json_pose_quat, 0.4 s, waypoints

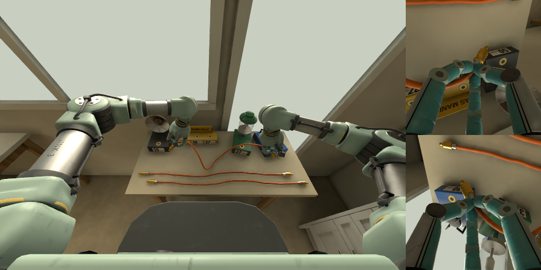R 490 -324 990, 8 -33 -94, 40 87 -27, 3, tips 0 -8 145, 10 3 148, -9 2 147. L 529 133 991, 4 31 -95, -41 87 27, 3, tips 0 8 145, 10 -3 147, -10 -3 148. Base. Head 0 48. Camera 106 -1 1523, 67 0 -75, 0 -100 0
{"right": {"position": [0.490, -0.324, 0.990], "rotation": [0.075, 0.197, 0.965, -0.156], "gripper": 0.003, "thumb": [0.000, -0.008, 0.145], "index": [0.010, 0.003, 0.148], "middle": [-0.009, 0.002, 0.147]}, "left": {"position": [0.529, 0.133, 0.991], "rotation": [0.052, -0.201, 0.967, 0.149], "gripper": 0.003, "thumb": [0.000, 0.008, 0.145], "index": [0.010, -0.003, 0.147], "middle": [-0.010, -0.003, 0.148]}, "base": [0.000, 0.000, 0.000], "head": [0.000, 0.837]}

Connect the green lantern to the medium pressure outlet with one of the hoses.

{"right": {"position": [0.506, -0.288, 1.002], "rotation": [0.099, 0.322, 0.941, -0.023], "gripper": 0.000, "thumb": [0.000, -0.002, 0.142], "index": [-0.005, -0.002, 0.140], "middle": [0.005, -0.002, 0.140]}, "left": {"position": [0.565, 0.058, 1.003], "rotation": [0.079, -0.302, 0.950, 0.014], "gripper": 0.000, "thumb": [0.000, 0.000, 0.141], "index": [-0.007, 0.004, 0.137], "middle": [0.007, 0.004, 0.137]}}
